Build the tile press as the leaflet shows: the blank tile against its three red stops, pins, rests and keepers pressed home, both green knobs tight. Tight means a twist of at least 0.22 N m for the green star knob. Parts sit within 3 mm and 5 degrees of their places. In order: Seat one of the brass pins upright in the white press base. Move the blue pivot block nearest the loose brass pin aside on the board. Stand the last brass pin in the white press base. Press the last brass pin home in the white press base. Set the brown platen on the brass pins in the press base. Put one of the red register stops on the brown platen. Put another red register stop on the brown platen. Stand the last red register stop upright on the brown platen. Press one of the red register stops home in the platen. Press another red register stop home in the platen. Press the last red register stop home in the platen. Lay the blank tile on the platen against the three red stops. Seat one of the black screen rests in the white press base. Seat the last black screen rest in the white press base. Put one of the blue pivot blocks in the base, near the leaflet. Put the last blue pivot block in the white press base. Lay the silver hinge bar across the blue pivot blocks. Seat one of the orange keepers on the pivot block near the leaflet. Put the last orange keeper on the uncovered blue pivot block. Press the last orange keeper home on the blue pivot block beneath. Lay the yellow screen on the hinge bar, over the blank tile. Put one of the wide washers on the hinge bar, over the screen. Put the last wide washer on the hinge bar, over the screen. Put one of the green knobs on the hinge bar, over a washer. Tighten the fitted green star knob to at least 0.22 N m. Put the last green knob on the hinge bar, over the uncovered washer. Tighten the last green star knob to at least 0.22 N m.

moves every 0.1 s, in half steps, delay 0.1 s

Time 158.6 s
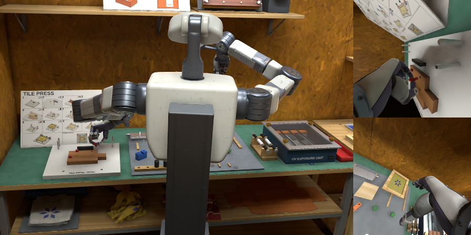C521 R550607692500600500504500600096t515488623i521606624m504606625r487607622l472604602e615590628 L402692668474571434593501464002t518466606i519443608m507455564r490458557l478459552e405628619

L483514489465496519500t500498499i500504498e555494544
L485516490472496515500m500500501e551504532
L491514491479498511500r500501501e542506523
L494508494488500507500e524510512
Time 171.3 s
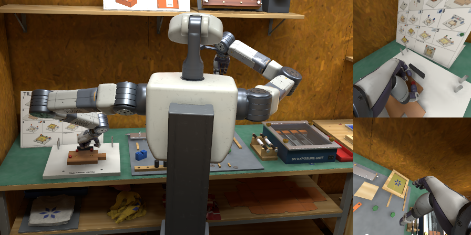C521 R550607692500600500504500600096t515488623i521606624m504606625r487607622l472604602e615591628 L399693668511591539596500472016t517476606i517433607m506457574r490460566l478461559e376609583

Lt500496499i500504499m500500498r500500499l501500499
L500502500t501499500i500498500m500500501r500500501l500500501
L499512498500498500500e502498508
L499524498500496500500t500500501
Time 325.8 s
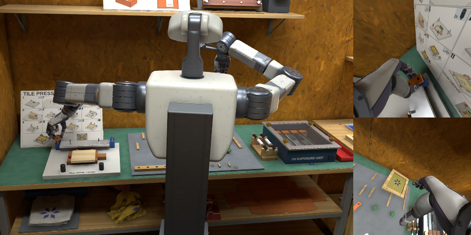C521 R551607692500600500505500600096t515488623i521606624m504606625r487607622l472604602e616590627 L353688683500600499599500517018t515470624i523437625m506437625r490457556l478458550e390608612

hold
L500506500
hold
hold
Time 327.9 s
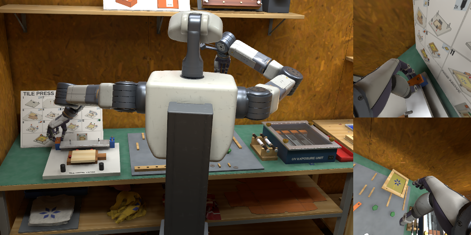C521 R551607692500600500505500600096t515488623i521606624m504606625r487607622l472604602e616590627 L353691683499600499598501517020t515472624i523437625m506436625r490457556l478458550e391609612

L501496502t500505500i500493500m500494500r500502504l501502504
L500496500i500495500m500496500r500501503l500501503
Lt500502500r500502507l501502506
Lm501500500l500501503
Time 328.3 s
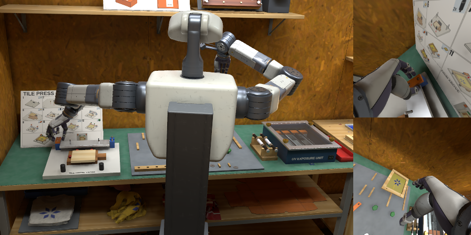C521 R551607692500600500505500600096t515488623i521606624m504606625r487607622l472604602e616590627 L353690684499600499598501517031t514477624i523430625m506430625r490459559l478459553e391609612

Lr500500504l500500502
Lr500500502l500500502
Lr500500502
L500494500
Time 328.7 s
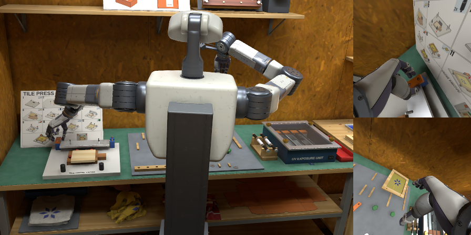C521 R551607692500600500505500600096t515488623i521606624m504606625r487607622l472604602e616590627 L353690683499600499598501517032t514477624i523429625m507430625r490459564l478460557e391609612

L500482500r500500502l501500501
L513468500500506500500t501512500i500488500m500487500l501500501
L540458499500516500500t501517500i500482500m500482500
L572456498500528500500l500501501
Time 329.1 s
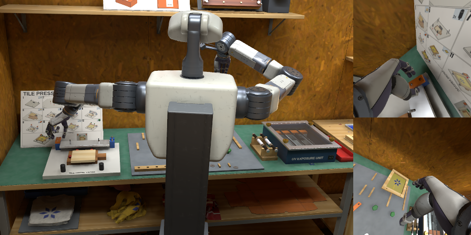C521 R551607692500600500505500600096t515488623i521606624m504606625r487607622l472604602e616590627 L355686683499600499599501515044t515483624i523423626m507424625r490459566l479460559e389608611

L596460497500536500500
L612470497499540498500t500503500
L619478498499542498500
L621484497499542498500
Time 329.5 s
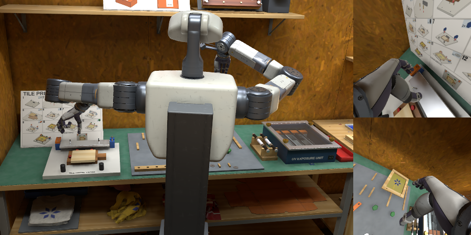C521 R551607692500600500505500600096t515488623i521606624m504606625r487607622l472604602e616590627 L373679683499600500600501491067t515494624i523412625m507412625r490459566l478461560e384603604

L619490498499542498500
L619494498499540498500
L621496497500540500500e508500516
L621496497500540500500e511500521
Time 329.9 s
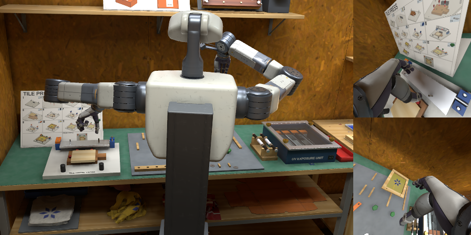C521 R551607692500600500505500600096t515488623i521606624m504606625r487607622l472604602e616590627 L396677682499600500593501464067t515495624i523412625m507412625r490459566l478461560e383603603

L619496498499540498500e512498523
L619498498499542498500e516502526
L619502498499542498500e521502532
L620504496499540498500
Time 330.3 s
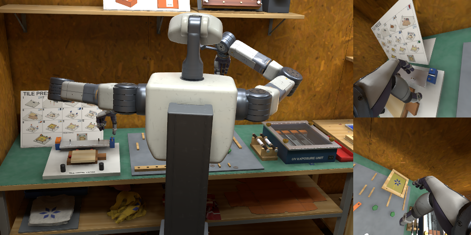C521 R551607692500600500505500600096t515488623i521606624m504606625r487607622l472604602e615591627 L420676682499600500580501440067t515495624i523412625m507412625r490459566l478461560e386603608

L621506497500540500500
L621506497500540500500
L619506498500542500500e539512543
L619508498499542498500e541508544
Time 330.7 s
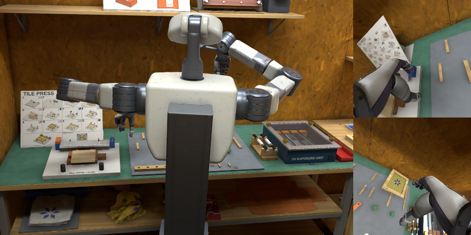C521 R551607692500600500505500600096t515488623i521606624m504606625r487607622l472604602e615591627 L443677681499600500561501421067t515495624i523412625m507412625r490459566l478461560e392605615

L618510496499540498500e550508548
L621512497499540498500e552510547
L619512498500540500500e556514545
L619516498500542500500e559516543
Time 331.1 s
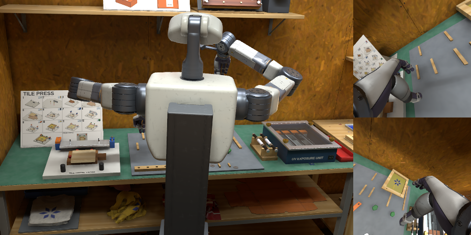C521 R551607692500600500505500600096t515488623i521606624m504606625r487607622l472604602e615591627 L466679681499600500537500407067t515495624i523412625m507412625r490459566l478461560e401606624

L618522496500542500500e563516542
L618526496501540497500e565520538
L618528496501540497500e569520536
L614532497499540498500e569522532
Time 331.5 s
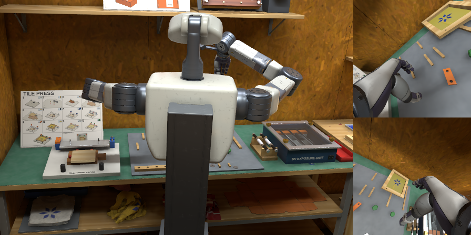C521 R551607692500600500505500600096t515488623i521606624m504606625r487607622l472604602e615591627 L489683680499600500511500401067t515495624i523412625m507412625r490459566l478461560e413610633

L607542498500540500500e569524527
L585548498500534500500e557526518
L556550500502528499500e540528508
L527536499501516497500e519520501
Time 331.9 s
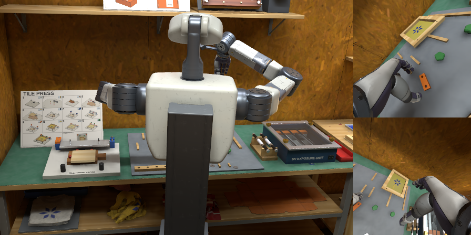C521 R551607692500600500505500600096t515488623i521606624m504606625r487607622l472604602e615591627 L508692680499600500485499401067t515495624i523412625m507412625r490459566l478461560e427614638

L509520500501508497500
hold
L500500500500500500500
L500500500
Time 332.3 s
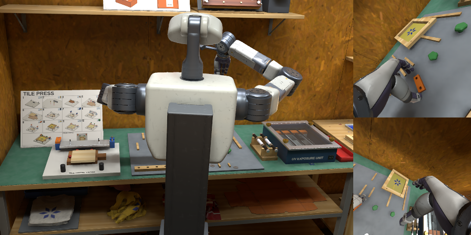C521 R550607692500600500505500600096t515488623i521606624m504606625r487607622l472604602e615591627 L511695680500600500480500402067t515495624i523412625m507412625r490459566l478461560e429617638

L500500500
hold
hold
hold
L500512500
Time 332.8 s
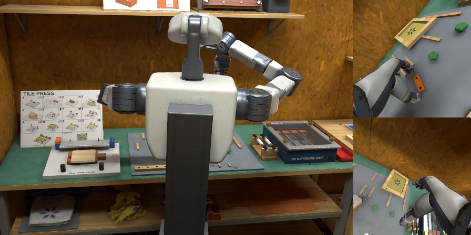C521 R551607692500600500505500600096t515488623i521606624m504606625r487607622l472604602e615591627 L511695680500600500480500402067t515495624i523412625m507412625r490459566l478461560e429617638

L500524500
L501528497
L500524500
L500522500
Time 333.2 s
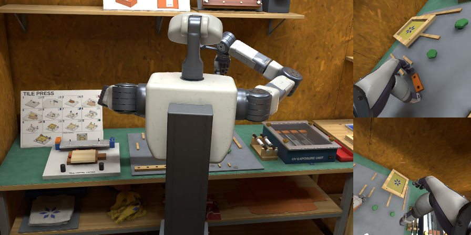C521 R551607692500600500505500600096t515488623i521606624m504606625r487607622l472604602e615591627 L511699680500600500480500402067t515495624i523412625m507412625r490459566l478461560e430619638

L500520500
L502512499
L502506499
hold
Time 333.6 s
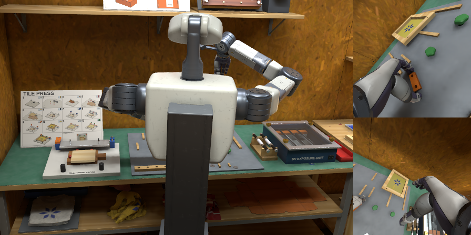C521 R551607692500600500505500600096t515488623i521606624m504606625r487607622l472604602e615591627 L511702680500600500480500402067t515495624i523412625m507412625r490459566l478461560e431621637

Lt500494500i500505500m500505500
hold
Li500505500m500505500
Lt500497500i500501500m500502500
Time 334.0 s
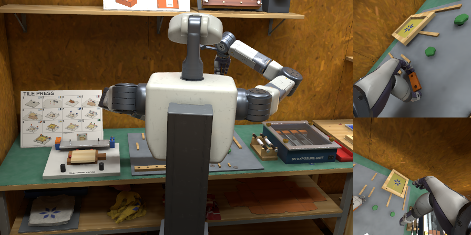C521 R551607692500600500505500600096t515488623i521606624m504606625r487607622l472604602e615591627 L511703680500600500480500402058t515490624i523416625m507416625r490459566l478461560e431622637

Lt500489499i500505500m500505499r500500498l501499498
Lt500496500i500502500m500502500r500500499l501500500
Lt500489499i500507500m500507499r500500498l500499499
Lt501479497i499512499m499512498r500500497l500500498
Lt502472494i499514498m499514497
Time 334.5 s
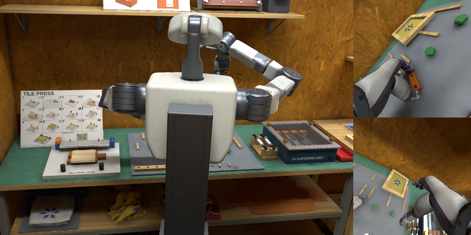C521 R551607692500600500505500600096t515488623i521606624m504606625r487607622l472604602e615591627 L511703680500600500480500402052t515486624i523418625m507418625r490459565l479461559e431622637

Lr500500497l501499498
Lt502470493i499515497m500515496r500500497l501499498
Li499515498l501499498
Lt502471493r500500497l500500498
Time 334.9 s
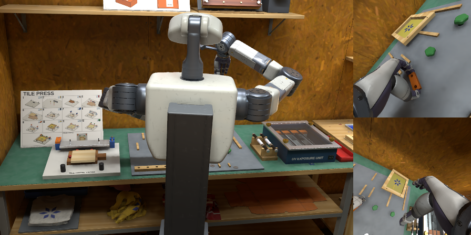C521 R551607692500600500505500600096t515488623i521606624m504606625r487607622l472604602e615591627 L511703680500600500480500402050t515485624i523420625m506420625r490459562l479460556e431622637

hold
L500494500r500499497l500500498
L500482500
L486466503e483474502
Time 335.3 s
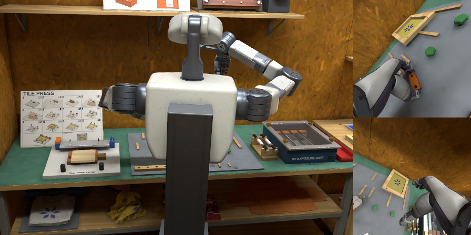C521 R551607692500600500505500600096t515488623i521606624m504606625r487607622l472604602e615591627 L511702680500600500480500402050t515485624i523420625m507420625r490459559l479460553e431621637

L463450506500496500500r500499498l500499498e462464497
L431442511500490500500e440456489
L407444513500486500500e423456478
L391452517500486500500e415458468
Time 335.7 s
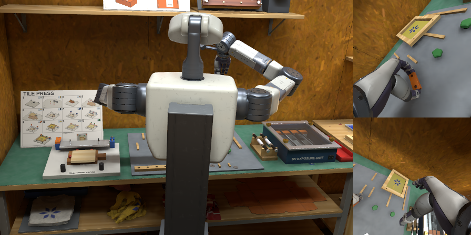C521 R551607692500600500505500600096t515488623i521606624m504606625r487607622l472604602e615591627 L505694681500600500483500402050t515485624i523420625m507420625r490458556l478459551e424616637

L385462518500486500500e416464461
L383470519500488500500e419468454
L381476520498488501500e424474450
L379482519498486501500e430474449
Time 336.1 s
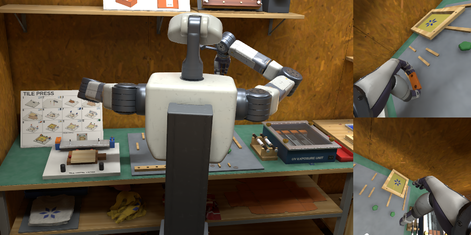C521 R550607692500600500505500600096t515488623i521606624m504606625r487607622l472604602e615591627 L483686684500600500492500400050t515485624i523420625m507420625r490458556l478459551e408608630

L380486521500486500500e435480446
L379490519500486500500e442480447
L380494521500486500500e451484449
L379498519500486500500e456484451
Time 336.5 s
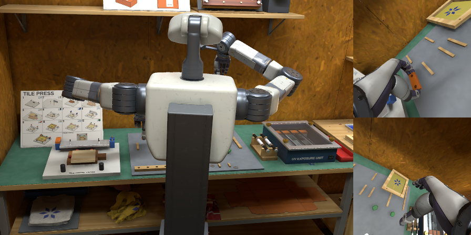C521 R551607692500600500505500600096t515488623i521606624m504606625r487607622l472604602e615591627 L460683688500600500501500400050t515485624i523420625m507420625r490458556l478459551e395604619

L379502519501486502500e462490454
L381506520501488502500e465490455
L385510518500488500500e474496464
L398516517500488500500e480496470
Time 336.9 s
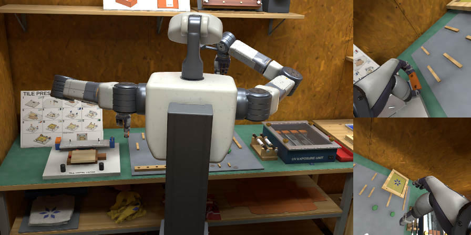C521 R551607692500600500505500600096t515488623i521606624m504606625r487607622l472604602e615591627 L436683692500600500510500400050t515485624i523420625m507420625r490458556l478459551e387602610

L423518513500490500500
L452518507
hold
L496502500
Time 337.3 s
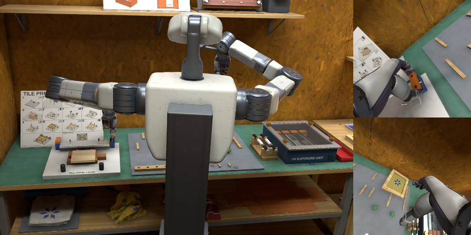C521 R550607692500600500505500600096t515488623i521606624m504606625r487607622l472604602e615591627 L420686694500600500516500401050t515485624i523420625m507420625r490458556l478459551e385602606

hold
hold
hold
L500506500
L501514502501500497500
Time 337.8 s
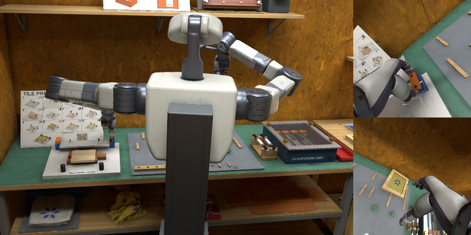C521 R551607692500600500505500600096t515488623i521606624m504606625r487607622l472604602e615591627 L420687694500600500516500401050t515485624i523420625m507420625r490458556l478459551e385602606

L501518502
L501516502
L500510500
hold
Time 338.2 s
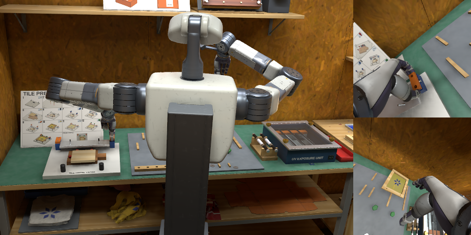C521 R551607692500600500505500600096t515488623i521606624m504606625r487607622l472604602e615591627 L420690694501600500516500401050t515485624i523420625m507420625r490458556l478459551e385603606

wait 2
L500504500t502469492i499516497m499516496r499499500
L500510500
L500514500
L500514500
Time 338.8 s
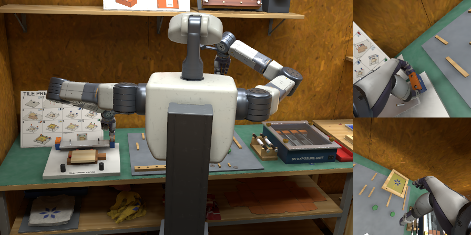C521 R551607692500600500505500600096t515488623i521606624m504606625r487607622l472604602e615591627 L420691694501600500516500401050t515485624i523420625m506420625r490457556l478459551e385604607

L500518500t503467492i499515498
L500522500
L499526498
L497528499
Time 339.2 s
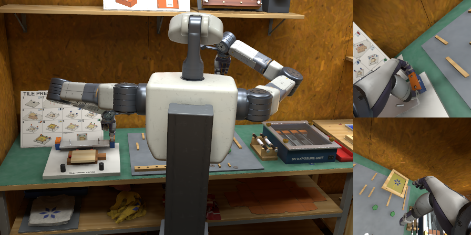C521 R551607691500600500505500600096t515488623i521606624m504606625r487607622l472604602e615591627 L420691694501600501516501401050t515486624i523421625m506421624r490457556l478459551e386604607

L497522499
L497512499
L497506499
L499500498t502475495i499512499m500512498
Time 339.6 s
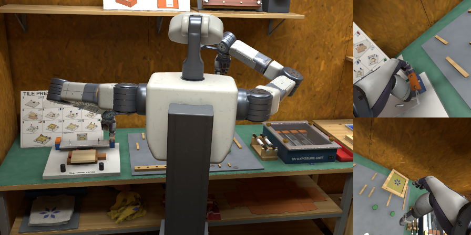C521 R551607691500600500505500600096t515488623i521606624m504606625r487607622l472604602e615591627 L420691694501600501516501401050t515486624i523421625m506421624r490457556l478459551e386604607

L499498498t500491499i500504499m500504499
L500498500t500501500i500499500m500499500
L500498500t500503500i500497500m500497500
L500496500t500505500i500495500m500495500
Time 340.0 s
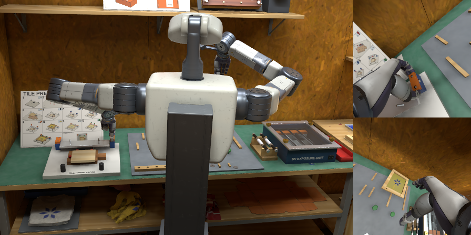C521 R551607692500600500505500600096t515488623i521606624m504606625r487607622l472604602e615591627 L420691694501600500516500401052t515487624i523420625m506420625r490457556l478459551e385604606

L500496500t500508500i500492500m500492500r500500503l500500503
L500496500t500505500i500496500m500495500r500501504l500501503
Lt500502500m500499500r500502507l501502506
Lt500499500l500501504
